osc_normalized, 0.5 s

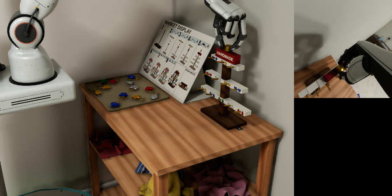R 743 -246 313, 1 0 -100, 47 -88 1, 20, tips 13 45 175, 35 87 178, 8 87 178, -15 61 79, -31 59 72. Camera -146 -1335 726, 41 81 -42, 89 -45 -1

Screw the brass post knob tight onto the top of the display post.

[0.001, 0.000, 0.000, 0.000, 0.000, 0.000, 0.43, 0.037, -0.059, 0.008, -0.011, 0.059, 0.001, 0.006, 0.052, 0.000, 0.003, -0.018, 0.046, 0.006, -0.032, 0.049]
